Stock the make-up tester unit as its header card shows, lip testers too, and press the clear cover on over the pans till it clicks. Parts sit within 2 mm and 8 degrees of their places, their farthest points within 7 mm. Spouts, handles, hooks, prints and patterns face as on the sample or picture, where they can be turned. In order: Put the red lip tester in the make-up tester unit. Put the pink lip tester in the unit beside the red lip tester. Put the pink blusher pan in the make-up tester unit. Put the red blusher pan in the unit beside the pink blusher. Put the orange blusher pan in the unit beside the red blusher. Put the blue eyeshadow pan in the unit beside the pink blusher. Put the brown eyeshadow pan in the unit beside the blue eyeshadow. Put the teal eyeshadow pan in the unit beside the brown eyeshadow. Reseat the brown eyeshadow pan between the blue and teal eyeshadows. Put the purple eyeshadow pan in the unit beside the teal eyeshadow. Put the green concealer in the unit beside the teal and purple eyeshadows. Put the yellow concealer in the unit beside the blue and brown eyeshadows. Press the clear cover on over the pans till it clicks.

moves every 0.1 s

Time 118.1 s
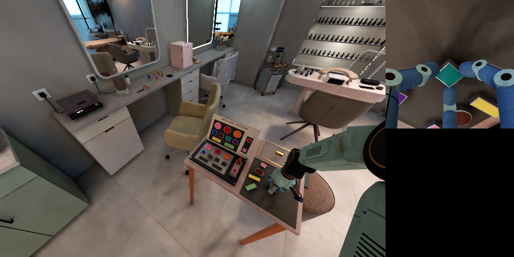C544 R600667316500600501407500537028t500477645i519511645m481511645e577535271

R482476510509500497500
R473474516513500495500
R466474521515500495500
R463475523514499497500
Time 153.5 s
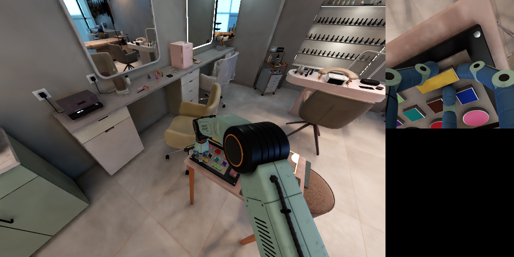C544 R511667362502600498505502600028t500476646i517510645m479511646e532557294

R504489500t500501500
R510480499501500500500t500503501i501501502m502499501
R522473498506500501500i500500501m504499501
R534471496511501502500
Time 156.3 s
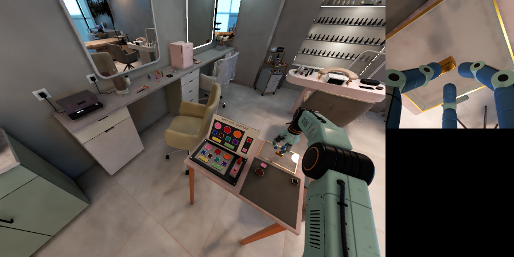C544 R631658369499600499514501599024t500480647i517510647m482510647e592578294

hold
hold
R499507501501499500500
R498514501
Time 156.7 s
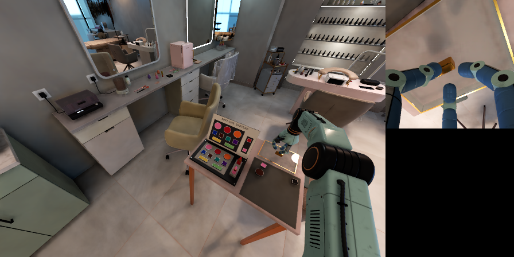C544 R631660369499600500514500599024t500480647i517510647m482510647e592578294

R499516500
R500514500t500505500i496497500m505497500
R500511500
R500507500t500505500i495497500m505497500
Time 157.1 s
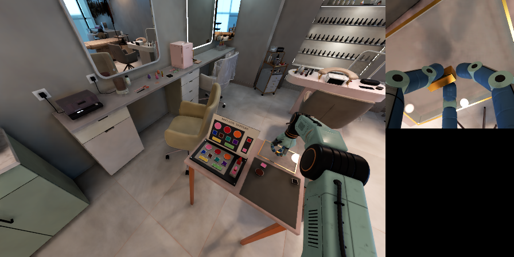C544 R631665369499600500514500599017t500484647i515508647m486508647e592580295

Rt500499500i495497500m505497499
R500501500t500501499i498499499m503498498
Rt500511495i488493493m514491492
Rt500521489i477487483m524486483
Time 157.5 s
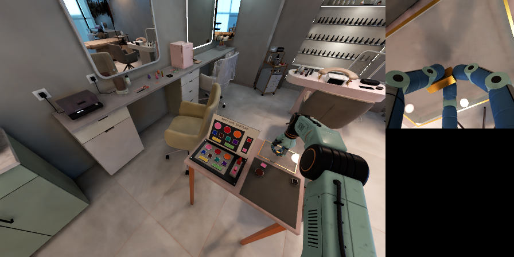C544 R631666369499600500514500599011t500485646i511506646m488507646e592581295

Rt500523487i475486481m527484480
Rt500518490i481489486m522486484
R500498500m521486485
R498488498501500499500t500517491
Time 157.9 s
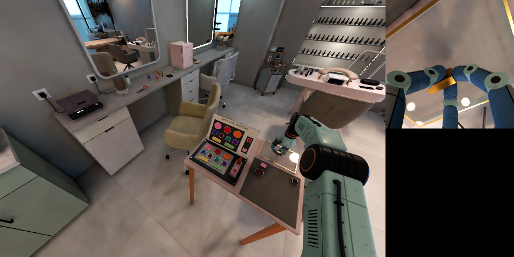C544 R631665369500600500514500599009t500486646i510506645m489507646e592580295

R496476495503500499500i482489487
R491465488505500498500t500518490i481488486m522484483
R484461479506500496500
R477463471507499496500t500521488i478487484m525483480
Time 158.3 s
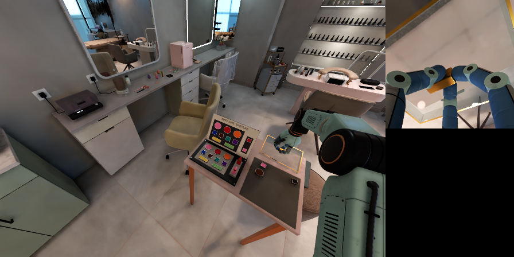C544 R626650362504600509513491599009t500486646i510505645m489507646e587559287

R473469465507499497500t500523486i475486481m528482477
R470476461506500498500t500524484i474485479m529481475
R467479460506500498500t500524485
R463482463505499498500i475485480
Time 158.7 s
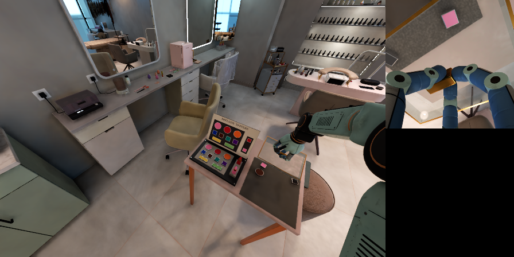C544 R612639346508598520512479597008t500486645i509505645m489507646e576534271

R460483469504499499500
R455484478
R451485486500500501500
R450489497500500502500m528480475
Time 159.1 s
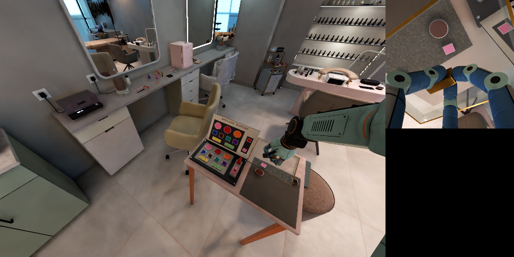C544 R592633338509597524511476596008t500486645i510505645m489507646e566522257

R449491506
R449493512499499501500
R449495516499499502500
R451497520500499502500
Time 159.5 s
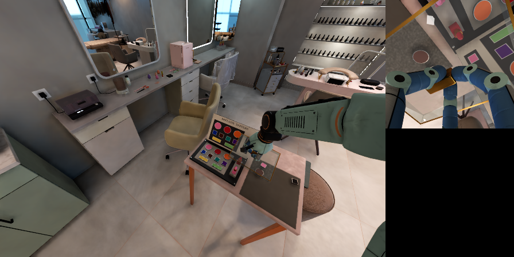C544 R570630344507597523511476596008t500486645i510505645m489507646e558521257

R451498522
R452500524498499502500
R453502526495499502500t500524485m528479475
R455507528493499502500
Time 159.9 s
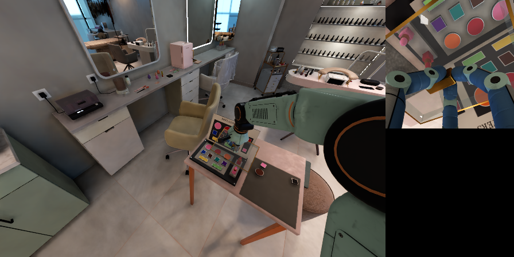C544 R549631354505598518510481598008t500486645i509505645m489507646e552526266

R458512527492500501500
R463523524491500501500
R469534520491499500500
R478544515490499500500
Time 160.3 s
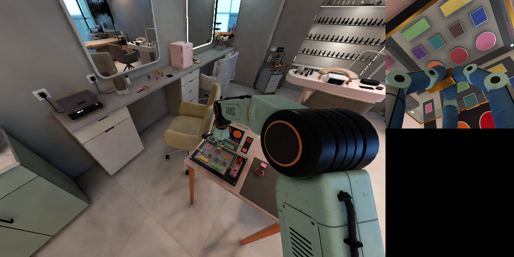C544 R533642364505600504510496599008t500486645i509505645m489507646e545540282

R486546510490500500500
R494538505494500500500i476486481m527478475
R498528501
R500513500500500500500
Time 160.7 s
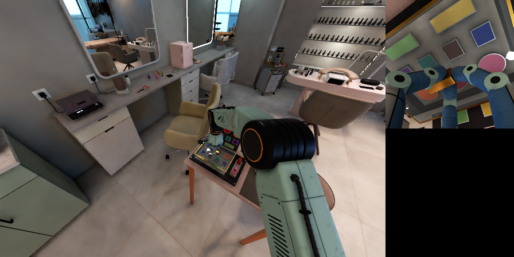C544 R531658365505600495510504599008t500486645i509505644m489507646e541554293

R500504500
R500500500
hold
hold
R499503500501499500500
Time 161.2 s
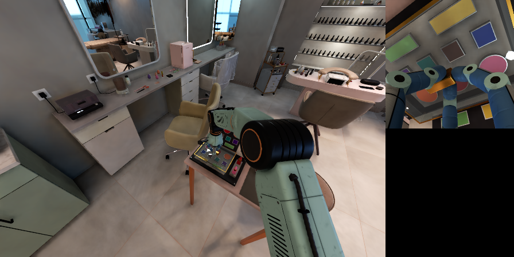C544 R531658365505600496510504599008t500486645i509505644m489507646e541554293

R498507500502499499500
R498508499
R499506499
R500505500t500525484i477486482m527477474
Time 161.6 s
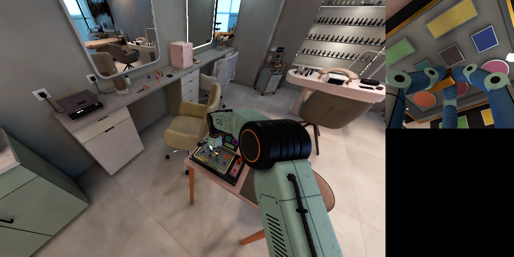C544 R530661365506600497509502600008t500486645i509505644m489507646e541555293

R500505500
R500505500
R500505500
R500507500
